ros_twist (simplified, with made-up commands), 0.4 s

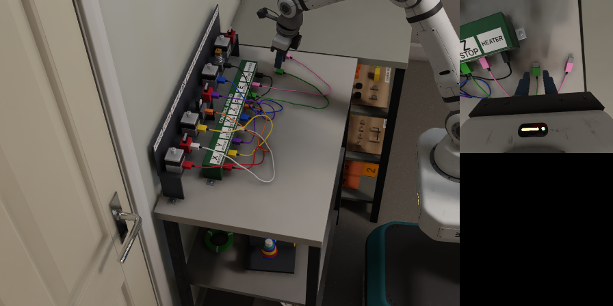R 586 -283 48, 17 -5 -98, -28 -96 0, 27. Base. Camera 438 1260 1314, 14 -66 -73, -99 -15 -6

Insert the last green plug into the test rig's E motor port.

twist: {linear: {x: -0.005, y: 0.001, z: -0.064}, angular: {x: 0.00, y: 0.00, z: -0.02}}
gripper: {position: 0.027}
cmd_vel: {linear: {x: 0.000, y: 0.000}, angular: {z: 0.000}}
